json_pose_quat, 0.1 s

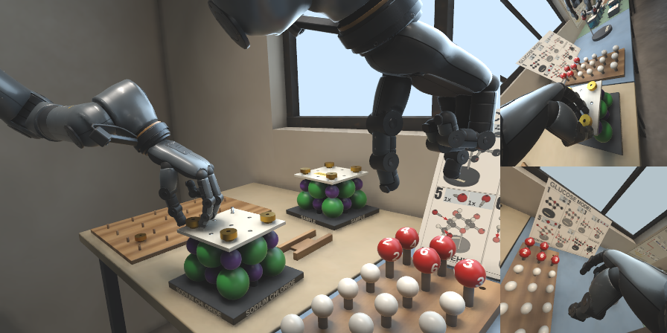R 502 -400 244, 0 0 -100, 92 -40 0, 40, tips 17 8 124, 27 84 125, 6 44 75, -13 40 67. L 425 -40 130, -1 0 -100, -69 72 0, 22, tips 17 -28 123, 25 -69 125, 6 -65 125, -13 -40 67. Base. Camera 174 -570 329, 57 80 -20, 80 -59 -8
{"right": {"position": [0.502, -0.400, 0.244], "rotation": [0.001, 0.837, 0.547, 0.001], "gripper": 0.040, "thumb": [0.017, 0.008, 0.124], "index": [0.027, 0.084, 0.125], "middle": [0.006, 0.044, 0.075], "ring": [-0.013, 0.040, 0.067]}, "left": {"position": [0.425, -0.040, 0.130], "rotation": [0.003, 0.371, -0.928, 0.001], "gripper": 0.022, "thumb": [0.017, -0.028, 0.123], "index": [0.025, -0.069, 0.125], "middle": [0.006, -0.065, 0.125], "ring": [-0.013, -0.040, 0.067]}, "base": [0.000, 0.000, 0.000]}

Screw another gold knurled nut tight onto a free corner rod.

{"right": {"gripper": 0.039, "ring": [-0.013, 0.041, 0.067]}, "left": {"position": [0.425, -0.039, 0.129], "rotation": [0.003, 0.255, -0.967, 0.001], "gripper": 0.003, "thumb": [0.018, -0.043, 0.119], "index": [0.024, -0.060, 0.123], "middle": [0.006, -0.056, 0.121], "ring": [-0.013, -0.040, 0.064]}}
